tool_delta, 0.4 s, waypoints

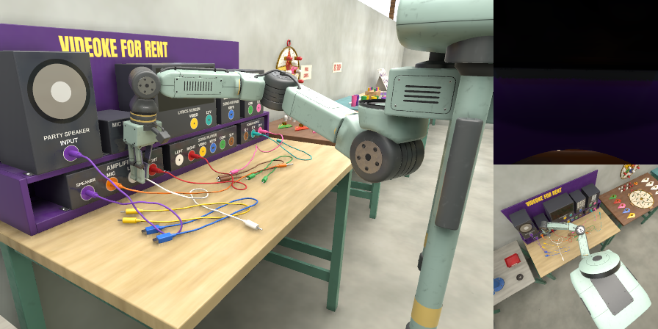R -284 302 854, -14 99 8, 51 1 86, 13. Base. Camera 369, 0 31 95, 100 -1 0

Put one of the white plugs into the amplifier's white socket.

R497500500500501501514 B500500500
